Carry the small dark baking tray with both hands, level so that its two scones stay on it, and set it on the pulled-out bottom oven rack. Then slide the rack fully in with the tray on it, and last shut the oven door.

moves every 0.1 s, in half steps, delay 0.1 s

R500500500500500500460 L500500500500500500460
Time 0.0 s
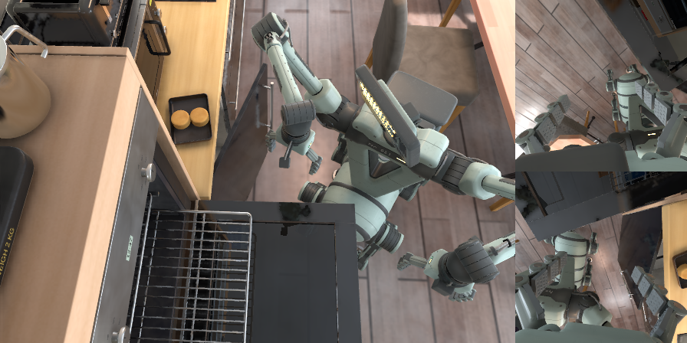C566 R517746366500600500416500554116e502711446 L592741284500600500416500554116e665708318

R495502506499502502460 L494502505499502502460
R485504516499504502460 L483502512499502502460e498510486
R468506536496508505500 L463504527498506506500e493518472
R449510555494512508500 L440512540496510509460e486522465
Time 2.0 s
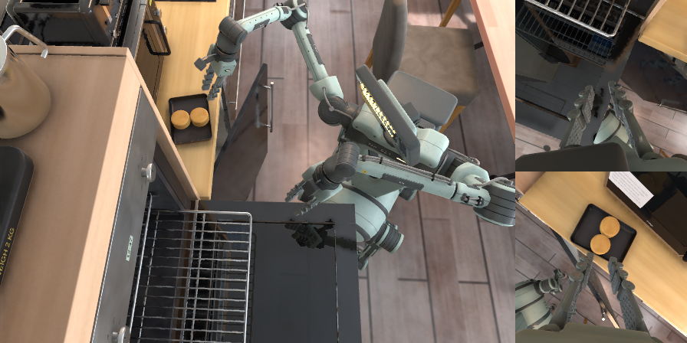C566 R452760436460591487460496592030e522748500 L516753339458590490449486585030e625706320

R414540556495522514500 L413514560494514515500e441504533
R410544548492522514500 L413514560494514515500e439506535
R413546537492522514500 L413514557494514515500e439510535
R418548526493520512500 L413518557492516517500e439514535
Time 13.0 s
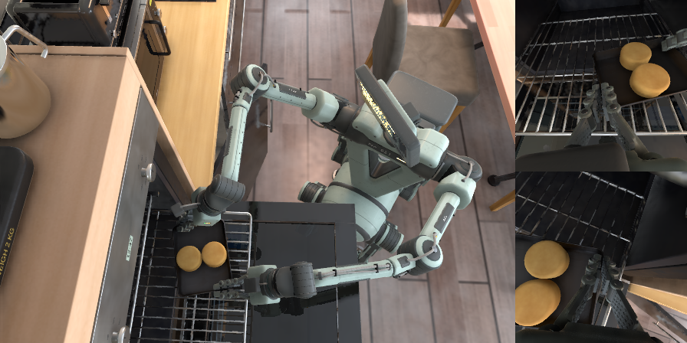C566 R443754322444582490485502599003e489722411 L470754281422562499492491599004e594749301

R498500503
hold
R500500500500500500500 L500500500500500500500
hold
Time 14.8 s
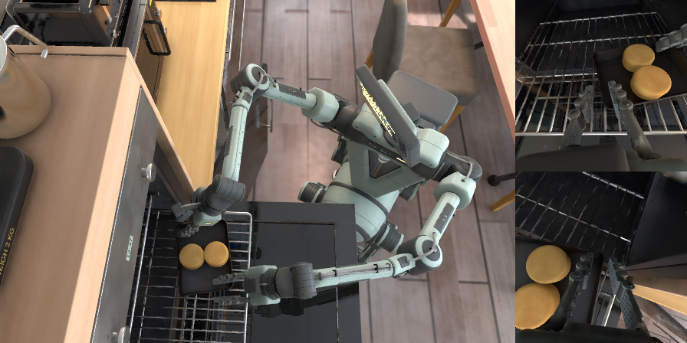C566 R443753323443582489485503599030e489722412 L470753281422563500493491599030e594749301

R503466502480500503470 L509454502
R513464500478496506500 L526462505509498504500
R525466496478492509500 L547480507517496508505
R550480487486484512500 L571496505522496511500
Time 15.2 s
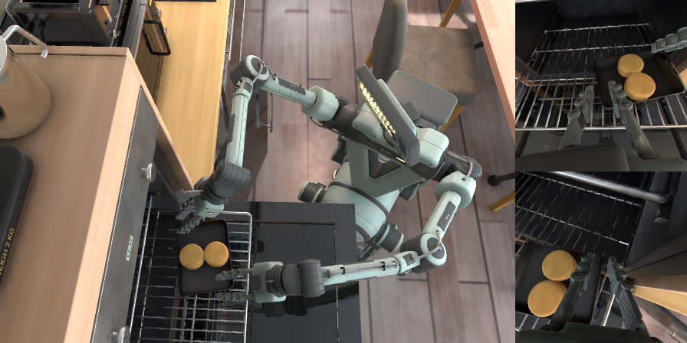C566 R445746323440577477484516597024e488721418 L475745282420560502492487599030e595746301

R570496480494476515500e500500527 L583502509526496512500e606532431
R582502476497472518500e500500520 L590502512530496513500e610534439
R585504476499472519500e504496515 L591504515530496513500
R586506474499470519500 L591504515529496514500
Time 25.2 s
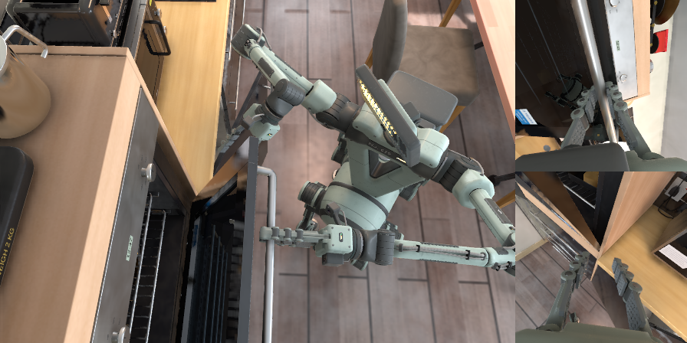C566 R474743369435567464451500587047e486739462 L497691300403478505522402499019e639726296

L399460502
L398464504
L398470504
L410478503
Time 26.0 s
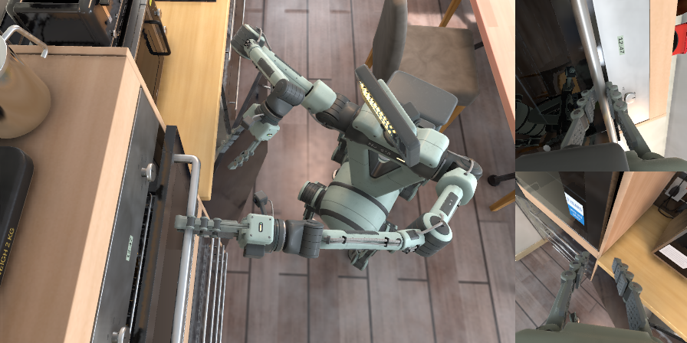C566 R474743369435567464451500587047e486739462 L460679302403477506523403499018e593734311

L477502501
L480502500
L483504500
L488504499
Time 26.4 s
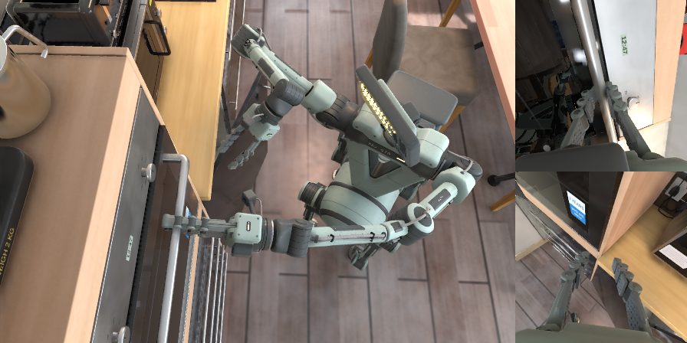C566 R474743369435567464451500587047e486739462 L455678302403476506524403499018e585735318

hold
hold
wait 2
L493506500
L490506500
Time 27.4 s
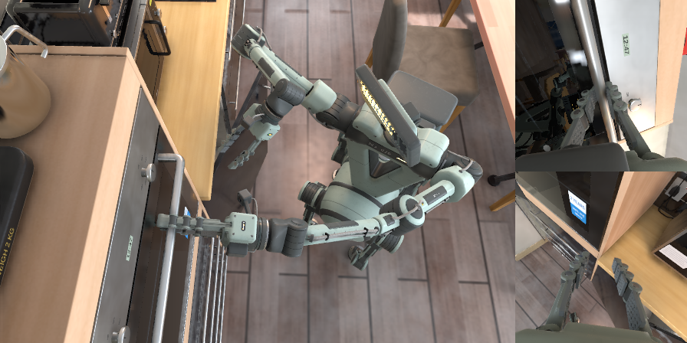C566 R474743369435567464451500587047e486739462 L453678302403476506524403499018e581736323

L498504499
hold
hold
hold
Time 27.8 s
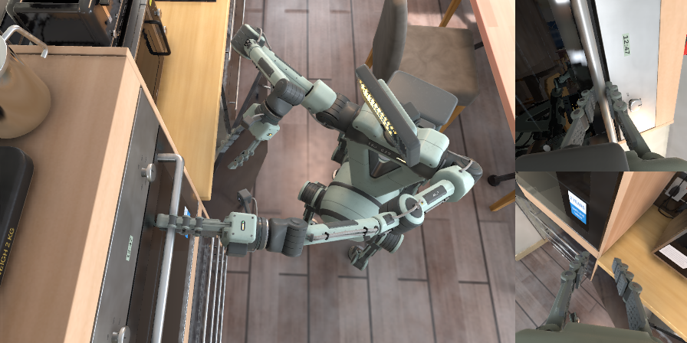C566 R474743369435567464451500587047e486739462 L453678302403477506523403499018e581735323

hold
L498504499502498501527
L498506499
hold
hold
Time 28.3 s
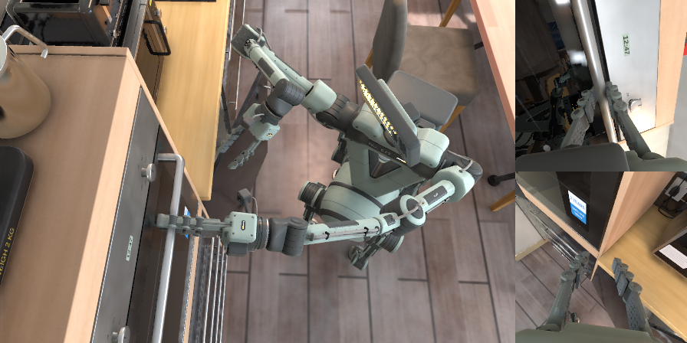C566 R474743369435567464451500587047e486739462 L453678302403476505524403499018e582735322

hold
hold
hold
L507500500
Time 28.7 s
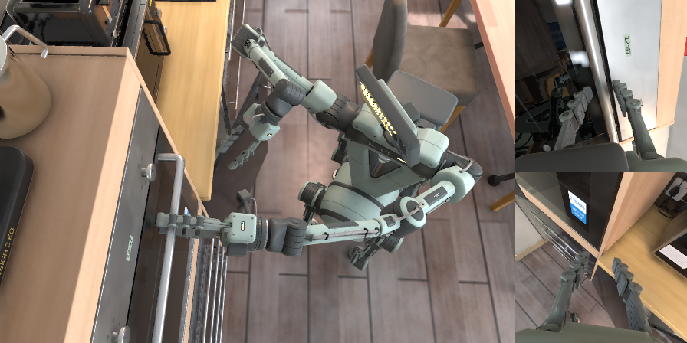C566 R474743369435567464451500587047e486739462 L453678302403476505524403499046e582736322

L517502500
L541502495
L564506498
L580508497
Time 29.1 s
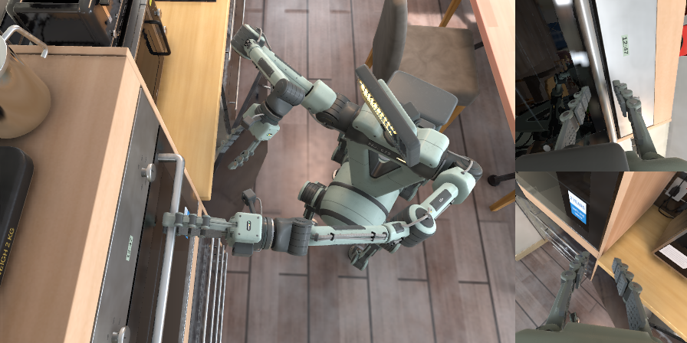C566 R474743369435567464451500587047e486739462 L457679302403476504524403499047e589735314

L581510498
L564510500
L544506501
L522502501
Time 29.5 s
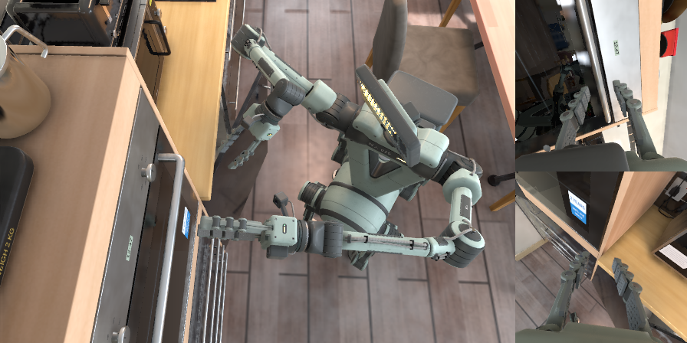C566 R474743369435567464451500587047e486739463 L473681301403476504524403498047e611728302

L507500500
hold
hold
hold
hold
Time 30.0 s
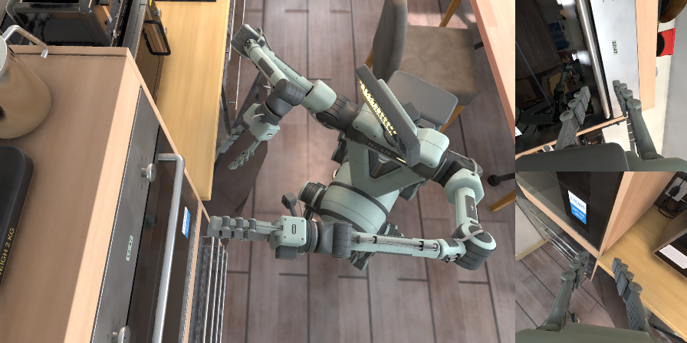C566 R474743369435567464451500587047e486739462 L476681301403476505524403499047e615727301

L502498501
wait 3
L499500502
hold
hold
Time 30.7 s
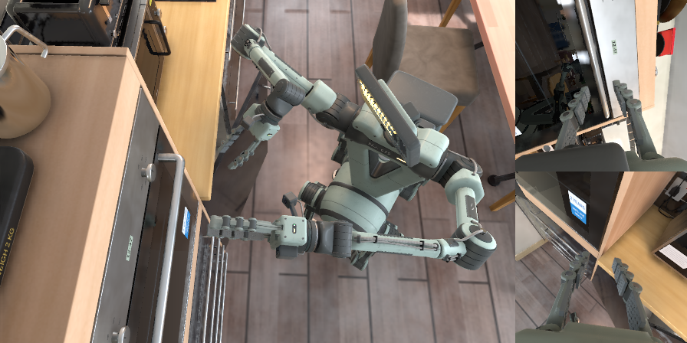C566 R474743369435567464451500587047e486739462 L476681302403476505524403499047e615727301

hold
hold
hold
hold
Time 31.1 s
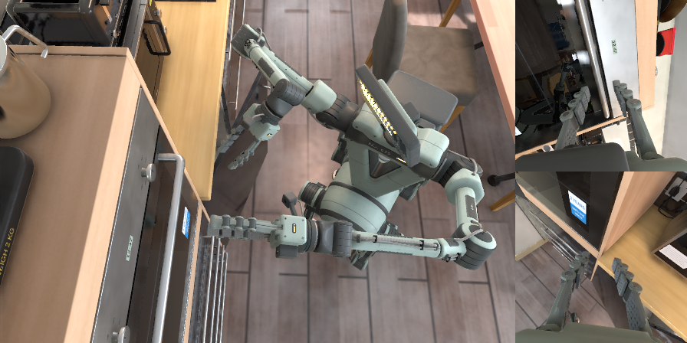C566 R474743369435567464451500587047e486739462 L476681302403476505524403499047e615727302

hold
hold
hold
hold
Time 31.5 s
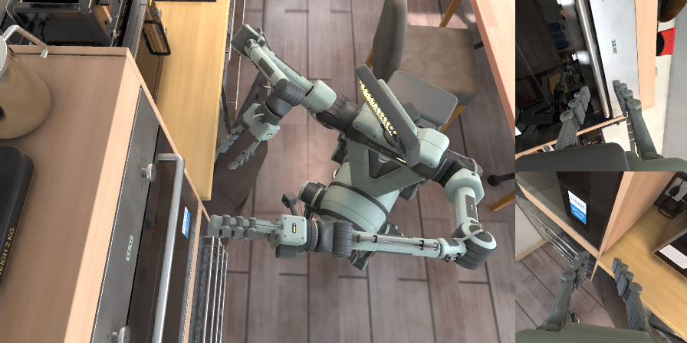C566 R474743369435567464451500587047e486739462 L476681302403476505524403499047e615727302

done
